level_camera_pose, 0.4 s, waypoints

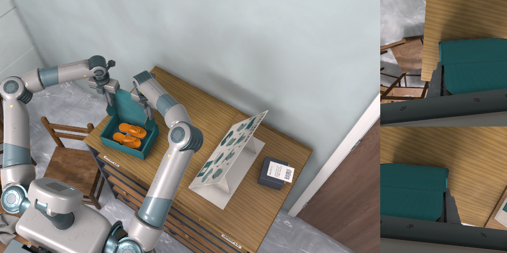R -186 1337 894, 0 100 1, 90 0 -44, 2. L -381 1337 973, 1 100 0, 95 0 -30, 2. Base. Camera 1544, 0 85 53, 100 0 0
R453834473500600501590500456002 L405834493501600500595500470002 B500500500

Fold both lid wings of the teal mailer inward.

R457836472509597524591501458000 L409836490509597524596498472000
